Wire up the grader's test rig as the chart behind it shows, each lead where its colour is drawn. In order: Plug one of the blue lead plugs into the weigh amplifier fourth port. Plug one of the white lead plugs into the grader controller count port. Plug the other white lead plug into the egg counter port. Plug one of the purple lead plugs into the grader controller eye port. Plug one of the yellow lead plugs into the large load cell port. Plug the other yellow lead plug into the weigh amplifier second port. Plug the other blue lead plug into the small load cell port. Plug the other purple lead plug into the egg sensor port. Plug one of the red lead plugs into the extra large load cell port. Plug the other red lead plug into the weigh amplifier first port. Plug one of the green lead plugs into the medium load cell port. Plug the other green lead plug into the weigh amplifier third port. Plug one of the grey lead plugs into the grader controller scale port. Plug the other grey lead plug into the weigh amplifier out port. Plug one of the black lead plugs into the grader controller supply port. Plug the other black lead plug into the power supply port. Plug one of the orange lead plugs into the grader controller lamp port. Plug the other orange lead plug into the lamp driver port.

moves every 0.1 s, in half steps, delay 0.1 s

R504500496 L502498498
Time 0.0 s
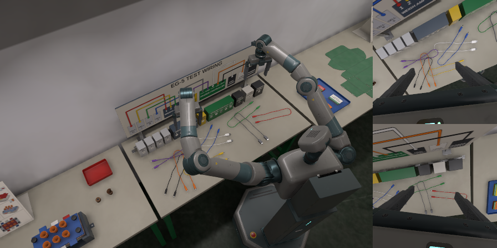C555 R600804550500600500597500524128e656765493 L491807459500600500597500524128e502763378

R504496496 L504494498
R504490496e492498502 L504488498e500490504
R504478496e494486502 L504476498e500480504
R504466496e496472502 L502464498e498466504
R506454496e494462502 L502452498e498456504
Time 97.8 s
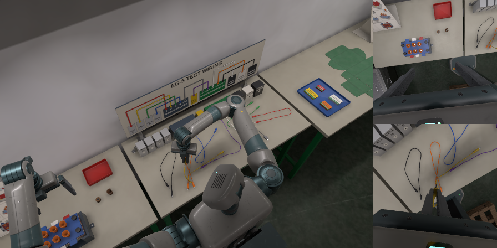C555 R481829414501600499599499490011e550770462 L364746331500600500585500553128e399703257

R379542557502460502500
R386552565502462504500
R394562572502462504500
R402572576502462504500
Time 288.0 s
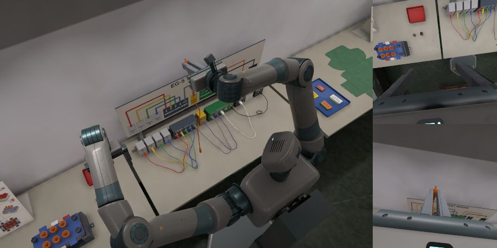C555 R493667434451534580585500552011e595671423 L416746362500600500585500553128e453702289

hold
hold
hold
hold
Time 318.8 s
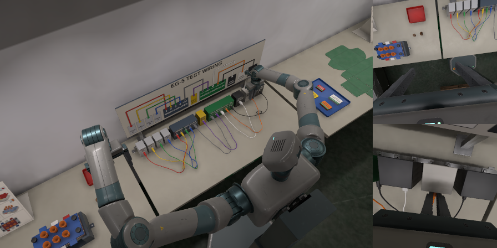C555 R605868559500600498585500552011e653777495 L417746362500600500585500553128e452702288

hold
R494498514
hold
hold
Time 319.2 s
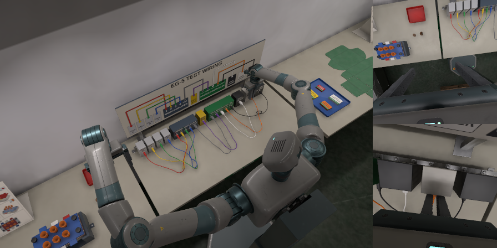C555 R605868560501600498585500552011e651777495 L417746362500600500585500553128e452702289

hold
R500498506
R504498498
R504498496
hold
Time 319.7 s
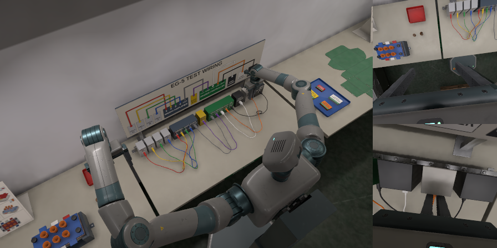C555 R605868560501600499585500552011e653777495 L416746362500600500585500553128e452702288

hold
hold
hold
hold
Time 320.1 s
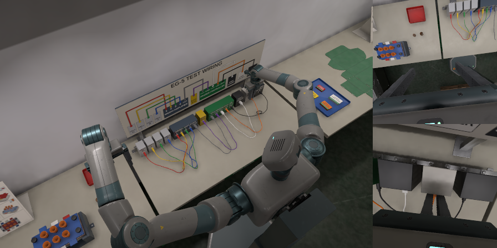C555 R605868560500600500586500552011e654777495 L417746362500600500585500553128e452702288

hold
hold
R504496496500500500511
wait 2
R500498498
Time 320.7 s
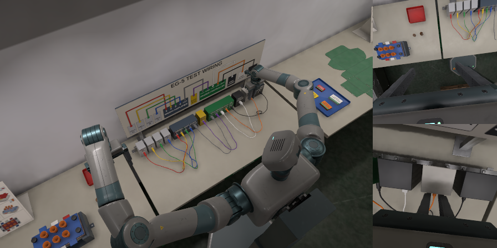C555 R605868560500600500586500552022e655776494 L417746362500600500585500553128e452702288

hold
hold
hold
hold
R506478492
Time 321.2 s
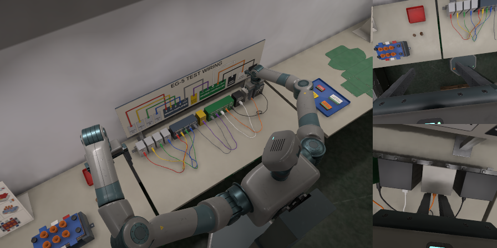C555 R605868560500600500586500552022e654776494 L417746362500600500585500553128e452702288

R510458484
R525444457e554462491
R538442429
R542440403
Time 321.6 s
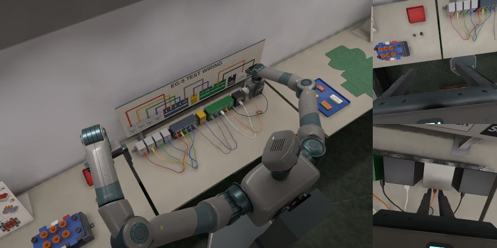C555 R607862557500600500586500552022e663771493 L417746362500600500585500553128e452702288

R537436389
R527432385
R521430382
R517430382
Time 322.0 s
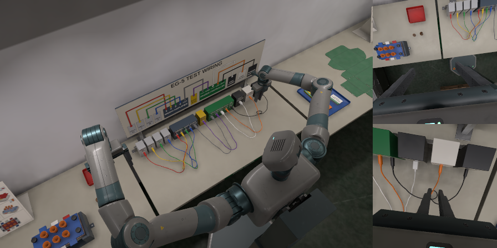C555 R612852539500600501586500552022e680766486 L417746362500600500585500553128e452702288

R517428382e565474464
R517430386e557472465
R517434392
R514444408
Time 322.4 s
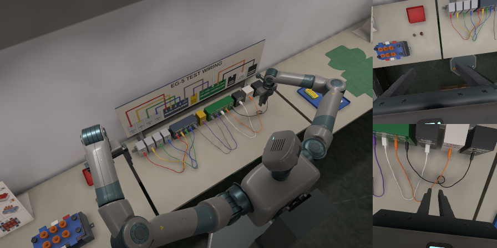C555 R615840521500600501586500552022e691762479 L417746362500600500585500553128e452702288

R512458430
R507474458
R505488478
hold
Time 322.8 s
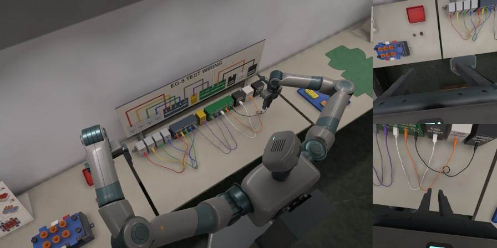C555 R616834510500600501586500552022e695761477 L417746362500600500585500553128e452702288

hold
hold
hold
hold
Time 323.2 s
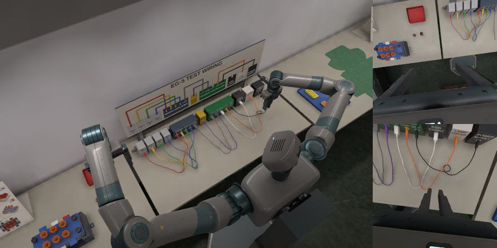C555 R617834510500600500586500552022e695761476 L417746362500600500585500553128e452702288

hold
hold
hold
R500498498
